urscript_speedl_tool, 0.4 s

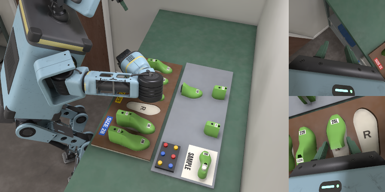R 15 1065 992, 48 86 -16, -32 -1 -95, 60. L -120 911 1530, 39 91 16, 38 0 -92, 53. Base. Camera 1099, 0 74 67, 100 0 0

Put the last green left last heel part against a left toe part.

speedl(in_tool([0.025, -0.001, -0.037, 0.00, 0.00, 0.00]), a=5) # right
rq_move(117) # right
speedl(in_tool([0.000, 0.000, 0.000, 0.00, 0.00, 0.00]), a=5) # left
rq_move(132) # left
set_base([0.000, 0.000, 0.000])
